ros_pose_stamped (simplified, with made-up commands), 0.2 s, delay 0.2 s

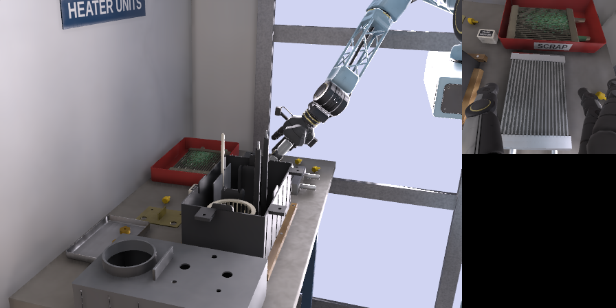R 592 -231 84, 63 -1 -77, 2 -100 2, 152, tips 0 -93 176, 30 124 157, 0 90 178, -30 124 157. Base. Camera 276 1221 651, 28 -89 -35, -95 -30 2
pose: {position: {x: 0.5920, y: -0.2313, z: 0.0836}, orientation: {x: 0.942, y: 0.013, z: 0.336, w: 0.007}}
gripper: {position: 0.1523}
thumb: {thumb_x: 0.0000, thumb_y: -0.0929, thumb_z: 0.1759}
index: {index_x: 0.0303, index_y: 0.1244, index_z: 0.1569}
middle: {middle_x: 0.0000, middle_y: 0.0904, middle_z: 0.1780}
ring: {ring_x: -0.0303, ring_y: 0.1245, ring_z: 0.1569}
base: {forward: 0.0000, left: 0.0000, turn_left: 0.000}

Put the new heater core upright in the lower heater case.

pose: {position: {x: 0.5905, y: -0.2300, z: 0.0790}, orientation: {x: 0.940, y: 0.013, z: 0.342, w: 0.004}}
thumb: {thumb_x: 0.0000, thumb_y: -0.0928, thumb_z: 0.1760}
middle: {middle_x: 0.0000, middle_y: 0.0900, middle_z: 0.1782}
ring: {ring_x: -0.0303, ring_y: 0.1242, ring_z: 0.1570}
base: {forward: 0.0001, left: 0.0000, turn_left: 0.000}
